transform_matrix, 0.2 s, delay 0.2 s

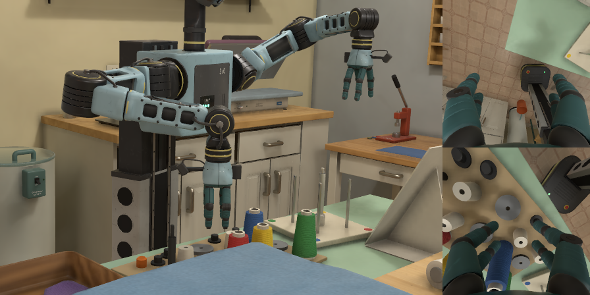R 355 -377 82, 0 1 -100, -55 84 1, 54, tips 19 -35 131, 19 35 131, -19 35 131, -19 -35 131. L 448 298 316, 0 0 -100, 0 -100 0, 112, tips 19 66 131, 19 -66 131, -19 -66 131, -19 66 131. Base. Camera 1075 -1655 524, -48 86 -19, 87 49 3
right matrix: -0.837 -0.547 -0.004 0.355 -0.547 0.837 0.008 -0.377 -0.001 0.009 -1.000 0.082; gripper: 0.054; thumb: 0.019 -0.035 0.131; index: 0.019 0.035 0.131; middle: -0.019 0.035 0.131; ring: -0.019 -0.035 0.131
left matrix: 1.000 0.001 -0.003 0.448 0.001 -1.000 -0.002 0.298 -0.003 0.002 -1.000 0.316; gripper: 0.112; thumb: 0.019 0.066 0.131; index: 0.019 -0.066 0.131; middle: -0.019 -0.066 0.131; ring: -0.019 0.066 0.131
base: 0.000 0.000 0.000

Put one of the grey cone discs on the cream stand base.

right matrix: -0.620 -0.784 -0.009 0.336 -0.784 0.620 -0.001 -0.411 0.006 0.007 -1.000 0.058; thumb: 0.019 -0.036 0.131; index: 0.019 0.036 0.131
left matrix: 1.000 0.000 -0.001 0.448 0.000 -1.000 0.000 0.298 -0.001 0.000 -1.000 0.316
